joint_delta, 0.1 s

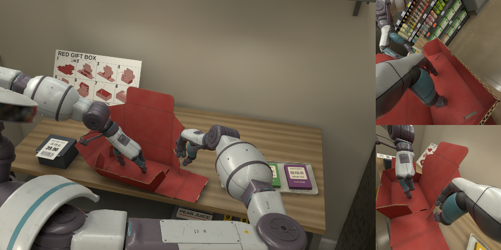R joints 98 58 -79 103 104 -41 -17, 723 -148 101, -4 30 -95, 59 78 21, 19, tips 21 38 153, 30 79 154, 8 75 154. L joints 121 45 -113 114 84 -31 -24, 652 35 31, 25 1 -97, -3 100 1, 51, tips 22 -9 154, 21 -107 155, 9 -54 91. Torso joints 443. Base. Camera -255 -677 1057, 72 38 -59, 48 -88 2

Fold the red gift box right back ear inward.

R500510503500515510573501t500500500i500500500m501501500 L479488533448599461424501t499501500i500498500m500500502 B500500500
